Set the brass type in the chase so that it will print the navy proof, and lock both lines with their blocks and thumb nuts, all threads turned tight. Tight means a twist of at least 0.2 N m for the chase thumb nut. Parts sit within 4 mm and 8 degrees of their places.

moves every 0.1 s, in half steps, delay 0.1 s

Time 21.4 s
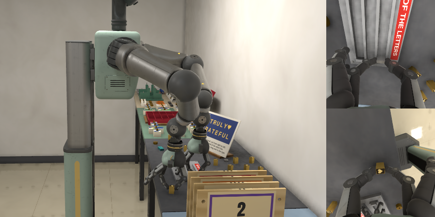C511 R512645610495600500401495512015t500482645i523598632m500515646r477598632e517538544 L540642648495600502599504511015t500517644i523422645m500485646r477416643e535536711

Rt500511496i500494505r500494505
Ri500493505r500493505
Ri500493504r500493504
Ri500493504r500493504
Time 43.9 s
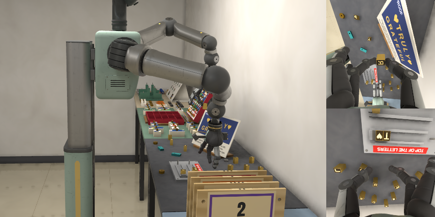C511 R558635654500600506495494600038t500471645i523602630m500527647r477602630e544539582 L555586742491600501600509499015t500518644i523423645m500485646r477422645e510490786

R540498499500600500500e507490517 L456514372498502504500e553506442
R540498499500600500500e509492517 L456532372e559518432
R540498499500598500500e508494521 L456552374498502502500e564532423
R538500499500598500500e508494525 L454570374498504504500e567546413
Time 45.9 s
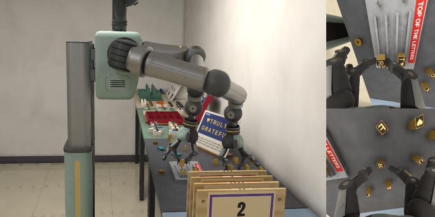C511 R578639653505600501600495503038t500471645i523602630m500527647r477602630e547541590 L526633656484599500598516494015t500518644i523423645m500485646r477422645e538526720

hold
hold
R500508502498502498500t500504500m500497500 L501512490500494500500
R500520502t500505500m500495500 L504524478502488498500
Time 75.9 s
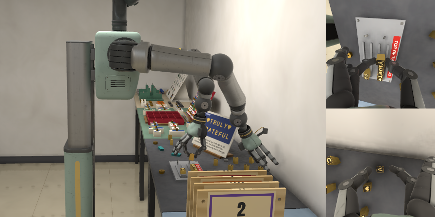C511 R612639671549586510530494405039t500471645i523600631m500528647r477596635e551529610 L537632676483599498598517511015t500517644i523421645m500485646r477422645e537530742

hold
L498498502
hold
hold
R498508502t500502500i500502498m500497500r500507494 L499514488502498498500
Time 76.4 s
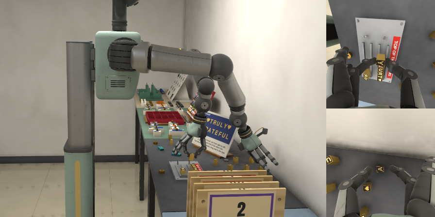C511 R612640671549586510530494405039t500471645i523600631m500528647r477596635e551529610 L537632676483599498598517510015t500517644i523421645m500485646r477422645e537530742

R498518502500502500500t500506500m500494500 L500528476
R498524500 L500528476
R500520500t500506500i500503497m500494500e496530502 L499520486
R498516502t500506500m500494500e496530500 L498512494
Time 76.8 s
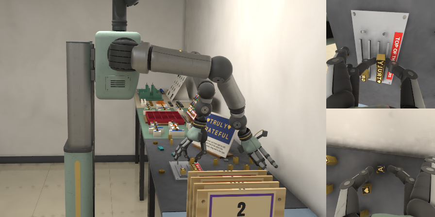C511 R612643671549586510529494404031t500475645i523599632m500523647r477600631e551531611 L538637672484599499598516512015t500517644i523421645m500485646r477422645e537533737

R498508500t500506500m500494500e496522498 L498506500
Rt500506500m500494500 L500504502
Rt500506500m500494500 L502504502500500498500
Rt500501500m500497500 L498506500501500492500
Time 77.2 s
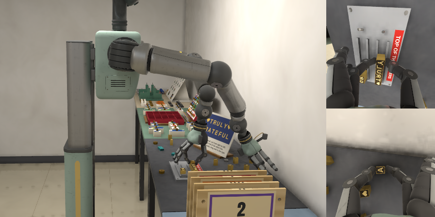C511 R612646671549586510529494404018t500481645i523599632m500516647r477601631e551536610 L538640672484599499598516511015t500517644i523421645m500485646r477422645e537535736

Rt500504498i500503497m500492497r500501499 L492506497501500484500
Rt500509496i500499500m500485493r500498502 L492506495501500484500
Rt500513495i500497503m500481491r500495504 L494504494501500488500
Rt500512495i500495504r500493506
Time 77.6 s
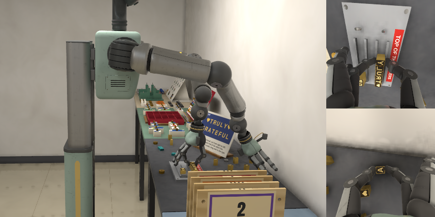C511 R612646671549586510529494404015t500482645i523596634m500515647r477599632e551536610 L538641671493600500599507511015t500517644i523421645m500485646r477422645e537535735

Rt500513495i500495503r500493506
Ri500495503r500493505
Ri500495503
Ri500493504
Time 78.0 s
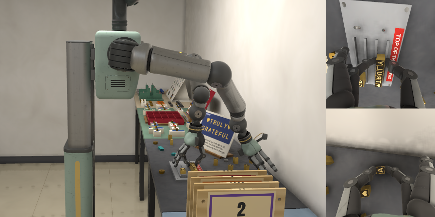C511 R612646671549586510529494404015t500482645i523591639m500514646r477592638e550536610 L538641671495600500599505511015t500517644i523421645m500485646r477422645e537535735

hold
Ri500494504
R498496502i500495503
hold
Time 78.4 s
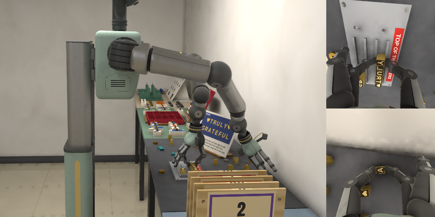C511 R612646671549586510529494404015t500482645i523584643m500515646r477586642e551536610 L538641671495600500599505511015t500517644i523421645m500485646r477422645e537535735

Ri500499500r500503498
hold
Ri500499500
R498490500 Lt500494498m500509497
R496478500i500497501 L498500500500498500500t500500501m500501500
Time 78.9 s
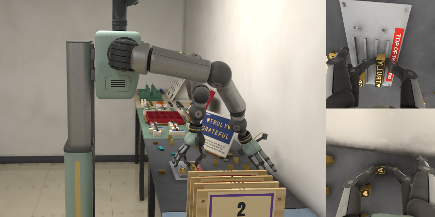C511 R612645671549586510529494404015t500482645i523580644m500514646r477586642e551535610 L538641671495600500599505511015t500517644i523421645m500484646r477422645e537535735

R498462500 Lt500501500m500499500
R498446500 L498500500500500500500
R498444500 L498498500500502500500t500501499m500500499
R498454500 L498494500t500501500m500499500
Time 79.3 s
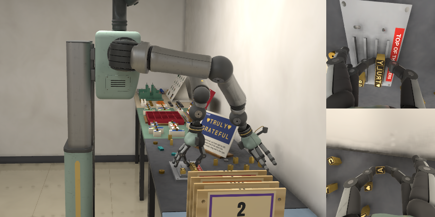C511 R612635671550586510529495404015t500482645i523578645m500515646r477586642e551529607 L538641671495600500599505512018t500519645i523421645m500482646r477422645e537535735

R498472500 L498486500t500505500i500498499m500495500r500498499
L498478502t500509500i500488493m500491500r500488494
L505474510500498500500t500509500i500486492r500486492
L516476525500496500500i500486492r500486492
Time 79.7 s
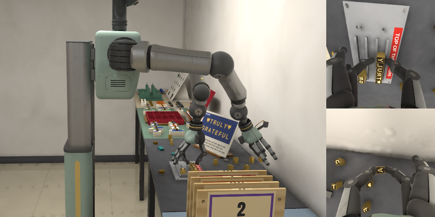C511 R612632671550586510529495404015t500482645i523578645m500515646r477586642e551527607 L538638671495600500599505512032t500525645i523412640m500475646r477413640e537533736

L531482545500492500500i500487491r500487491
L547492562500488500500i500490492r500489492
L563498571500486500500r500493494
L574500574500486500500i500497497
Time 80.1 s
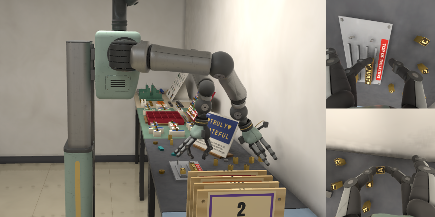C511 R612632671549586510529495404015t500482645i523578645m500515646r477586642e551527607 L546635681495600499598505519037t500528645i523400632m500473646r477400631e537531743

R486496499 L579500568500484500500i500496497
R464496495 L586500561500484498500r500497497
R439496489 L590498553500484498500i500497497e502492500
R413498485 L593498545502484498500i500499499
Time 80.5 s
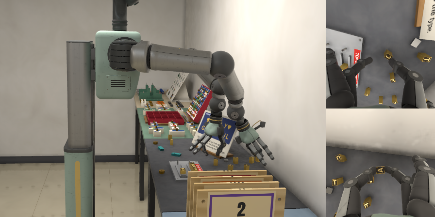C511 R605632670549586510529494404015t500482645i523578645m500515646r477586642e551526603 L568636697495600498595506531038t500529645i523398629m500473646r477400632e535529752

R393498484500510500500 L596500536502484498500
R381500483498526500500 L592506527500486500500
R381502487496542502500 L577508520500488500500
R394500490496556502500 L551506512500492498500
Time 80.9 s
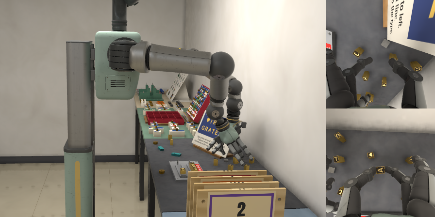C511 R581632666550587500512494401014t500482645i523578645m500515646r477587642e551528604 L587636703494600498591506541038t500529645i523397629m500473646r477400632e537531743

R402498494496564500500 L535506509500494498500
R408498497494568500500e496490628 L520504506
R410498493494572502500e489446644
R415496489492574501500e478446631
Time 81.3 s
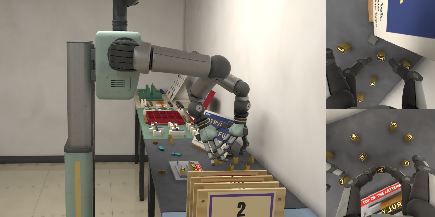C511 R563632664545587478470492405014t500482645i523578645m500515646r477587642e551531621 L593637704495600498590506544038t500529645i523397629m500473646r477400632e537533738

R401498488494586504500e472466606 Le500506494
R387498485494598506500e471472584
R385502485495598508500e477474558 Le501506492
R397504486495590508500e488478531
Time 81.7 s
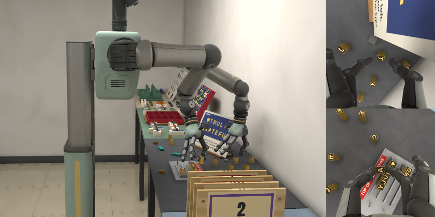C511 R541632660519586452419487444014t500482645i523578645m500515646r477587642e546521644 L593637704495600498590505544038t500529645i523397629m500473646r477400632e537533738

R419506488498572506500e500496502
R440506491500554504500e510512481
R464504493500530504500
hold
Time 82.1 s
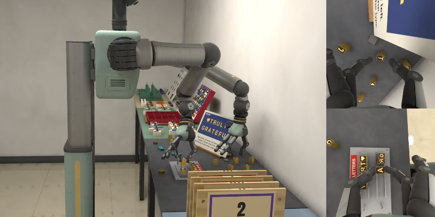C511 R525634658492585449402484487014t500482645i523578645m500515646r477587642e545520646 L593638704495600498590505544038t500529645i523397629m500473646r477400632e537533737

R496498500500502502500
R498498502
hold
hold
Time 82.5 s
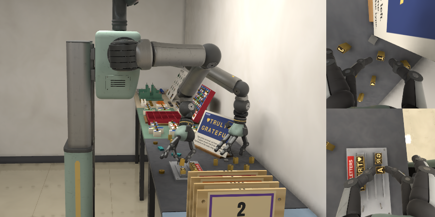C511 R524634658490585449402482489014t500482645i523578645m500515646r477587642e545521645 L593637704495600498590505544038t500529645i523397629m500473646r477400632e537533738

R500500498
L496496500
hold
hold
L496498498
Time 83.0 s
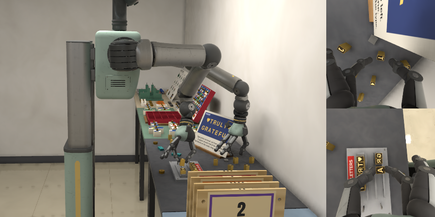C511 R524634658490585449402482489014t500482645i523578645m500515646r477587642e545521645 L593637704495600498590505544038t500529645i523397629m500473646r477400632e537533738

hold
R498506496 L496504498t500497500m500502500r500497497
R499518490 L496512498500502498500t500496500m500504500
R499526488 L496520496500504498500t500496500
R496524494 L496522498t500496500m500504500r500497497
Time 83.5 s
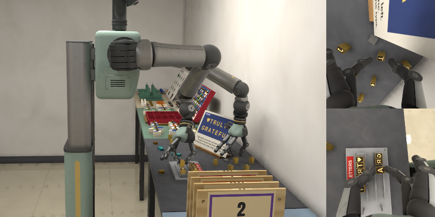C511 R524636657490585449402482489014t500482645i523578645m500515646r477587642e545522645 L593639704496600498590505543034t500527645i523397629m500475646r477400632e537534738

R496518498 L496520498t500496500m500504500
R500508500 L498514500t500496500m500504500
R500504500 L498506500500500500500t500496500m500504500
R500504498 Lt500496500m500504500
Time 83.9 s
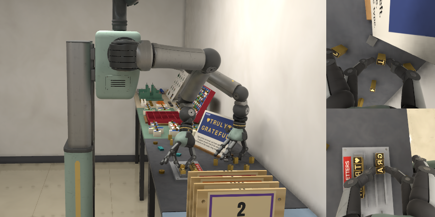C511 R524640656490585449402482489014t500482645i523578645m500515646r477587641e545525645 L593643704496600498591505542025t500522645i523397629m500480646r477401632e537537736

R500506498500500496500 Lt500496500m500504500
R496508498501500488500 Lt500496500m500504500
R492506495503500484500 Lt500501500m500504500
R494504494503500486500 Lt500498499i500501501m500504498r500497497
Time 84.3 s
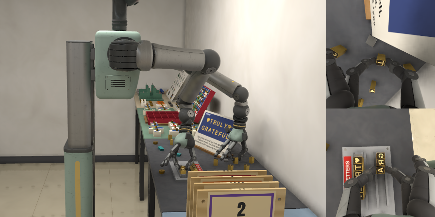C511 R524642656495586449401488489014t500483645i523578645m500515646r477587641e545527646 L593644704496600498591505542018t500519645i523397629m500483646r477401632e537537735

R496504494501500490500 Lt500493498i500505504m500511496r500500499
Lt500488495i500506505m500516493r500503503
Lt500488496i500506505m500515494r500505504
Li500506505m500515494r500505504
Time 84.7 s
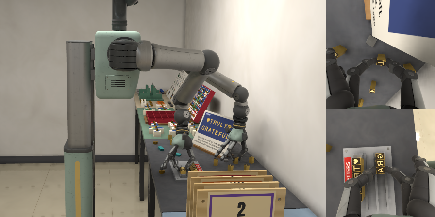C511 R524643656500586450401494489014t500483645i523578645m500515646r477587641e544527647 L593644704496600498591505542015t500518644i523402633m500485646r477404635e537537735

Li500506505r500505504
Rt500507498m500490497r500501499 L496492498i500507505m500516494r500504503
Rt500501500m500499500r500501500 L496480500i500507504r500503502
Rt500499500m500501500 L498466500
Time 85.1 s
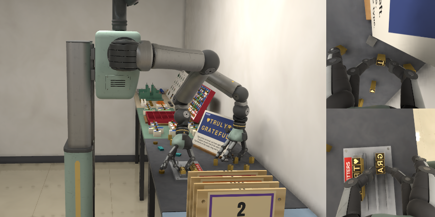C511 R524643656500587450401493489015t500483645i523578645m500515646r477586642e544527647 L593643704496600498591505542015t500518644i523408638m500485646r477409639e537537735

Rr500501499 L498454500i500505503
R498498498t500499500 L498450498i500507504r500501501
R498494498t500499500m500500499r500499501 L498458498
R498486498t500495500m500504500r500498502 L496472500
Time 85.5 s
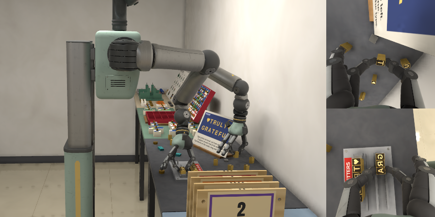C511 R524643655500586450401493489019t500481645i523578645m500517647r477586641e544527646 L593634704496600498591505542015t500518644i523417643m500485646r477411640e537530739

R498474500t500490500i500512494m500509500r500508495
R502468498502500500500t500490500i500517491m500510500 L498496500
R515470491504498500500t500494500i500518488r500513490
R531478484508496501500
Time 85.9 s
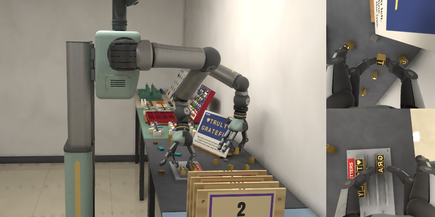C511 R525637655500587451401494489035t500473645i523591638m500525647r477592638e546522643 L593631704496600498591505542015t500518644i523419644m500485646r477413641e538529740

R548490478512492501500i500507494m500501500r500506495
R560496473514490501500i500507494 L489498493e502494496
R567496469516490503500r500504497 L471498484500502502500
R569498469518488503500i500506494e514468423 L446496470500506502500
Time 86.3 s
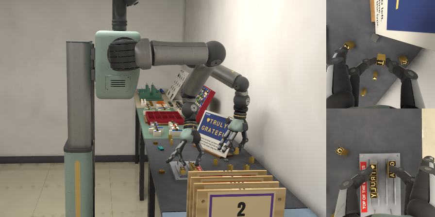C511 R537635650502591459402494482038t500471645i523598633m500527647r477596635e550516630 L591632703495600498591505542015t500518644i523419644m500485646r477413641e538528741

R573498468520488504500i500504496e511484413 L421496456500508504500
R571496469518488503500r500504496e510504396 L404496446498510504500
R573496468518488503500i500502498r500504496e504518392 L394496440498510506500
R573498468518490503500e498524398 L389498435498510506500
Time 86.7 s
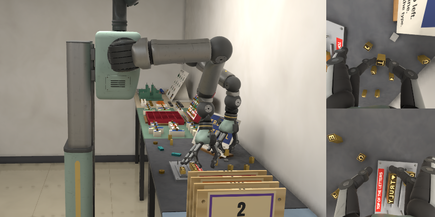C511 R553635644502596472404493473039t500471645i523599632m500527647r477599633e552515609 L574632693493600497593508536015t500518644i523419644m500485646r477413641e537527746

R571500467518490503500e493522413 L387498433500512506500
R571498467518488503500i500502498e488522421 L387496435500512506500
R571498469518488505500e489520435 L385498435497510508500
R571500469516488505500 L388498439497510508500
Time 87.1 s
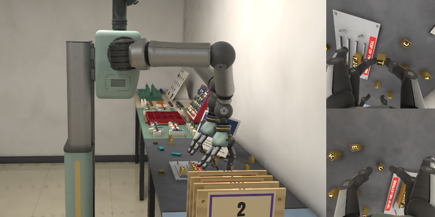C511 R569635637500599485407494464039t500471645i523597634m500527647r477598633e549519591 L549632678488599498595512528015t500518644i523419644m500485646r477413641e537530742

R568506473516488505500i500505495 L396500442500510506500
R554516478514490505500i500506495 L412504451500510504500
R541516483510494503500 L433502463498508504500
R525512490506496500500i500504496 L458502479
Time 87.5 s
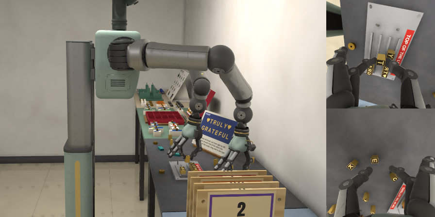C511 R582637632496600495410495457039t500471645i523598633m500527647r477598633e548521588 L530632667485599498596515522015t500518644i523419644m500485646r477413641e537533735

Ri500502498 L481500492
hold
hold
R498498502
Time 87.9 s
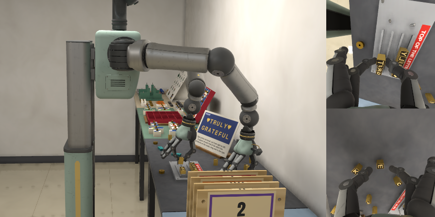C511 R585639631496600498411495455039t500471645i523602630m500527647r477598633e548522587 L525633664484599498597516520015t500518644i523419644m500485646r477413641e537535733

L498498502
hold
R496498504
hold
hold
